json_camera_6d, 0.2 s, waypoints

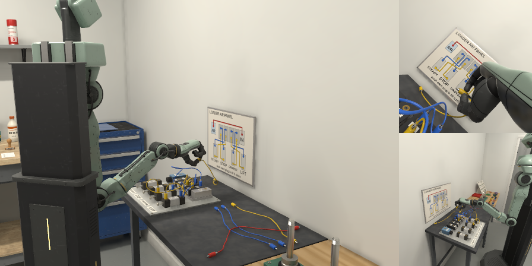R 7 131 1845, 57 65 50, 53 -76 38, 1, tips 25 41 129, 25 67 131, 8 54 75, -14 52 67. Base. Camera 651, 0 -98 -19
{"arm": {"position": [0.007, 0.131, 1.845], "rotation": [-0.628, -0.049, 0.777, 0.529, -0.759, 0.380], "gripper": 0.001, "thumb": [0.025, 0.041, 0.129], "index": [0.025, 0.067, 0.131], "middle": [0.008, 0.054, 0.075], "ring": [-0.014, 0.052, 0.067]}, "base": [0.000, 0.000, 0.000]}

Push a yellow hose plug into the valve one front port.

{"arm": {"position": [-0.020, 0.130, 1.862], "rotation": [-0.613, 0.153, 0.775, 0.510, -0.673, 0.536], "gripper": 0.000, "thumb": [0.027, 0.055, 0.122], "index": [0.026, 0.056, 0.125], "middle": [0.008, 0.054, 0.075], "ring": [-0.014, 0.052, 0.068]}, "base": [0.000, 0.000, 0.000]}
